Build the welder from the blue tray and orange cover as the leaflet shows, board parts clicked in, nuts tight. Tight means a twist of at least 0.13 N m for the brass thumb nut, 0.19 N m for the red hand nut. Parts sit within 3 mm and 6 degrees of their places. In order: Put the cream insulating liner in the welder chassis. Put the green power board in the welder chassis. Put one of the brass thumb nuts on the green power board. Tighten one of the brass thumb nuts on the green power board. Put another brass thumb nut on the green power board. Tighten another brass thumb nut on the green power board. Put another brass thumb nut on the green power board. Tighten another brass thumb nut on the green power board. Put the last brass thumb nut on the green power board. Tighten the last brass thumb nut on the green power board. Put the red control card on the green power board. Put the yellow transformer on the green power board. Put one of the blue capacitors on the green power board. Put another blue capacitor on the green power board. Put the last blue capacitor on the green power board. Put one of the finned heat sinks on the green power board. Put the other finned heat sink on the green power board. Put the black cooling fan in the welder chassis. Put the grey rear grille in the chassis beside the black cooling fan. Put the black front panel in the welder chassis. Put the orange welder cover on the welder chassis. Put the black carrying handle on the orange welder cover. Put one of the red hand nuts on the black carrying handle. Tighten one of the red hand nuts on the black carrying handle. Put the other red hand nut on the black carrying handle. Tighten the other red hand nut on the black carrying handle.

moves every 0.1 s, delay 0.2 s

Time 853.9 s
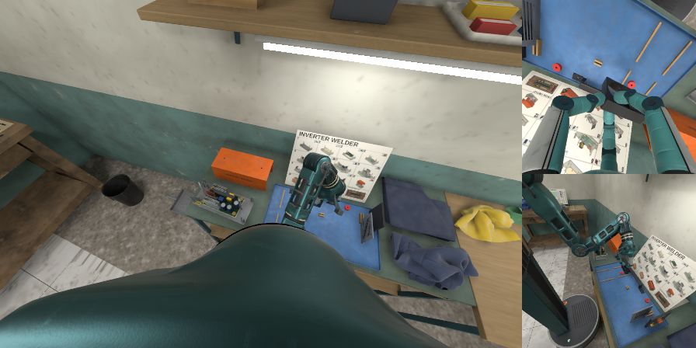C558 R558666326506599508406503533016t500485649i515509651m485509651e515643275

R450493512505483499500i463480467m536481469
R450492512505484500500i463480467m536481469
R450492512504484500500i463480467m537481469
R451492513503483501500i463480467m537481469
R451493513503483501500i463480467m537481469
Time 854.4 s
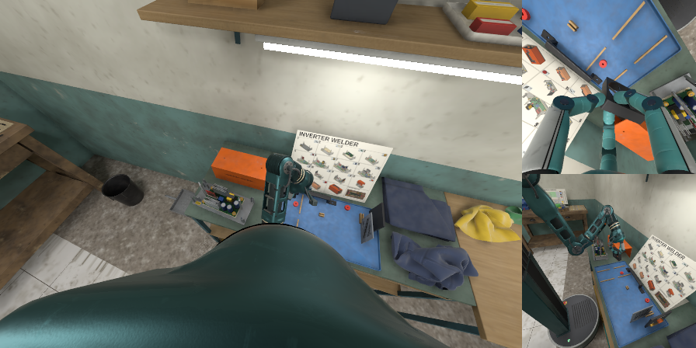C558 R533662332505599516400504505016t500485649i515509651m485509651e505645270

R451492513503483501500i463480467m537481469
R450492513501483502500i463480467m537481469
R450492513500483502500t500524485i463480467m537481469
R450492513500483501500i463480467m537481469
R451492513499483501500i463481467m537481469
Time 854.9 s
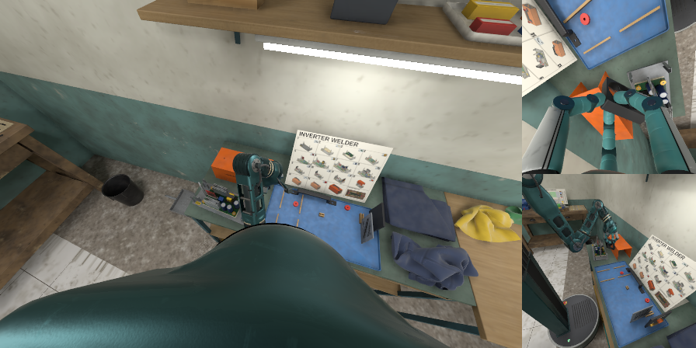C558 R502657339497598522405504470016t500485649i515509651m485509651e497645272

R451492513497484501500i463481467m537481469
R451492513495484500500i463481467m537482469
R451492513495484500500i463481467m537482469
R451492513494484499500i462481467m537482469
R451492512494483499500i462481467m537482469
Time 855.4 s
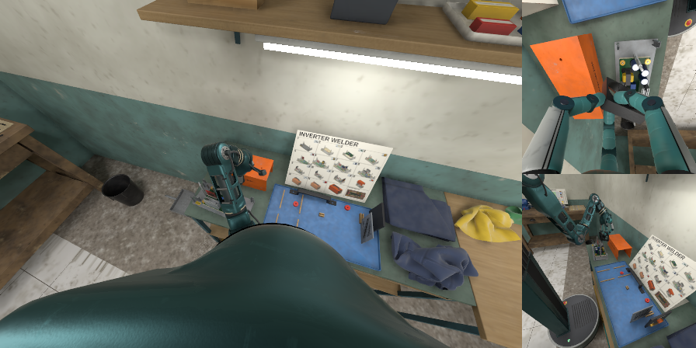C558 R477654345491598517417502444016t500485649i515509651m485509651e486640281

R451492512497483500500i462481467m537482469
R451492512500484501500i462481467m537482469
R450493512502483502500i462481467m537482469
R452496512502483502500i462481467m537482469
R458506511502485502500i462481467m537482469
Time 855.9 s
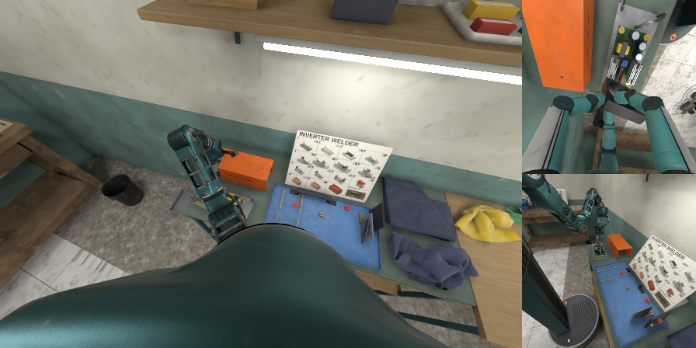C558 R447649352490599505441498419016t500485649i515509651m485509651e472630290

R465519509502488502500i462481467m537482469
R478534506502493502500i462481467m537482469
R489544503i462481467m538482469
R497545500i462481467m538482469
R501540499i462481467m538482469
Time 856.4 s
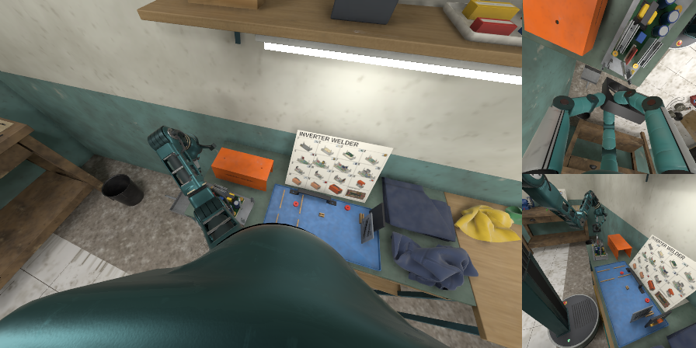C558 R426656357487599504463499407016t500485649i515509651m485509651e465625291

R502531500i462481467m538482469
R502521500i462481467m538482469
R501510500500500500500t500523486i462481467m538482469
Ri462481466m538482468
Ri462481466m538482468
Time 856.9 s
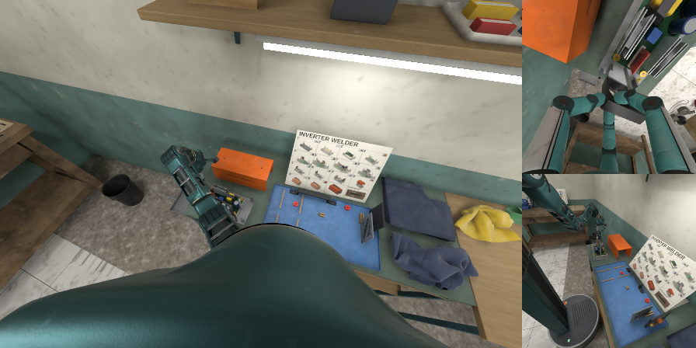C558 R425675357486599505463499407016t500485649i515509651m485509651e467629287

Ri462481466m538482468
R501500500i462481466m538482468
Ri461481466m538482468
R500500500i461481466m538482468
Ri461481466m538482468
Ri461481466m538482468
R500500500498500499500i461481465m538483468
R500501500496499497500i461481465m538483468
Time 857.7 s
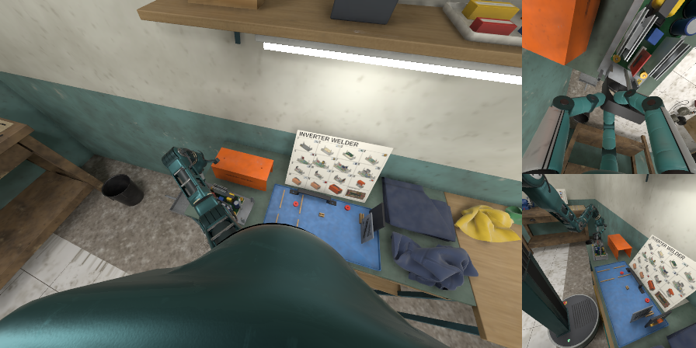C558 R425676357486599505463499407016t500485649i515509651m485509651e468629287

R500502500495499497500i461481466m538483468
R499502500496499497500i461481466m538483468
Rt500523487i461481466m538483468
Ri461481465m538483468
Ri461481465m538483468
